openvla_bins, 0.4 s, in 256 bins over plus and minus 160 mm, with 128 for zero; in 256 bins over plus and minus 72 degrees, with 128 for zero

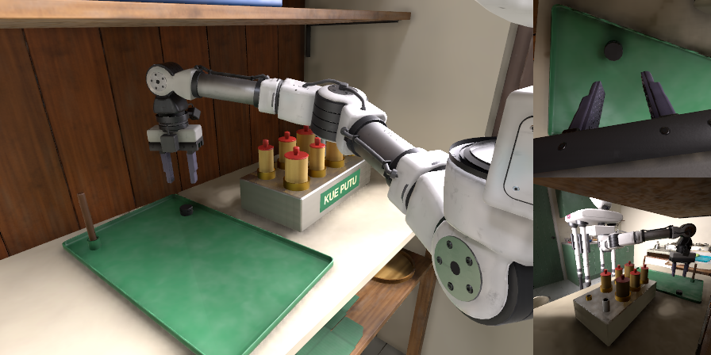R -199 -1 796, 4 92 40, 99 1 -14, 46. Base. Camera 420, -3 -92 -40

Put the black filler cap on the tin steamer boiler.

124 134 142 128 129 129 107 128 128 128
